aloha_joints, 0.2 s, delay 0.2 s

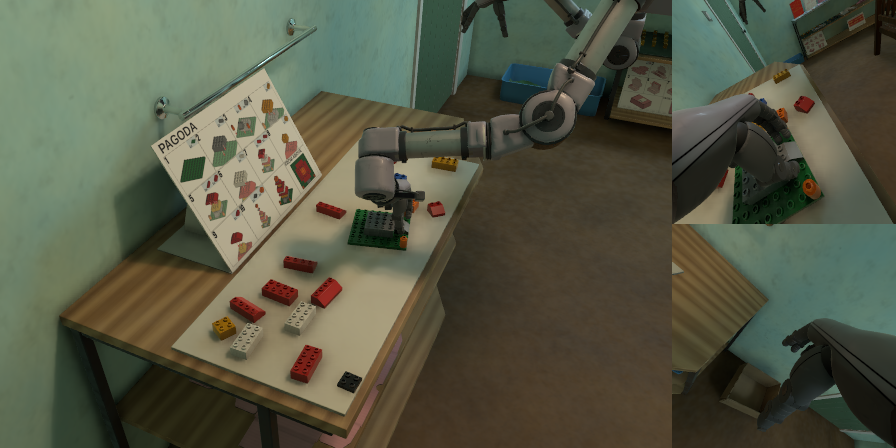R joints -6 6 135 0 -91 0, 401 -303 993, 1 -10 -100, 100 1 1, 96, tips 15 -12 123, 26 105 124, 5 106 125, -16 106 122, -40 102 103. L joints 12 36 64 79 -94 -94, 375 433 801, -13 -14 -98, -18 98 -12, 37, tips 15 -21 124, 23 -71 125, 5 -73 125, -12 -43 56, -28 -40 51. Torso joints 534. Base. Camera 53 1476 1583, 34 -73 -59, -91 -42 0
[0.214, 0.634, 1.116, 1.375, -1.639, -1.645, 0.38, 0.015, -0.021, 0.124, 0.023, -0.071, 0.125, 0.005, -0.073, 0.125, -0.012, -0.043, 0.056, -0.028, -0.040, 0.051, -0.104, 0.102, 2.352, 0.002, -1.593, 0.003, 1.00, 0.015, -0.012, 0.123, 0.026, 0.105, 0.124, 0.005, 0.106, 0.125, -0.016, 0.106, 0.122, -0.040, 0.102, 0.103, 0.534, 0.000, 0.000, 0.000]

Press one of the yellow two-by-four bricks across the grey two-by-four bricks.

[-0.043, 0.763, 1.561, 1.493, -1.332, -1.195, 0.73, 0.015, -0.004, 0.124, 0.024, -0.091, 0.125, 0.005, -0.091, 0.125, -0.012, -0.041, 0.065, -0.027, -0.038, 0.059, -0.106, 0.105, 2.352, 0.004, -1.593, 0.005, 1.00, 0.015, -0.012, 0.123, 0.026, 0.105, 0.124, 0.005, 0.106, 0.125, -0.016, 0.106, 0.122, -0.040, 0.102, 0.103, 0.534, 0.000, 0.000, 0.000]
